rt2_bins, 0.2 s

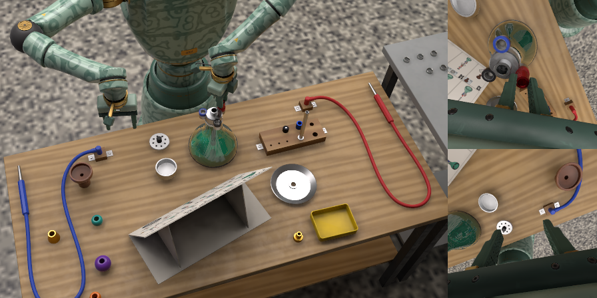R 464 -302 254, 1 0 -100, -22 -98 0, 68. L 452 24 239, 0 1 -100, -70 71 1, 20. Base. Camera 1534 -367 1719, -51 19 -84, 31 95 3

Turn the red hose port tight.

0 128 128 128 128 128 128 98 127 128 128 128 128 67 223 128 128 128
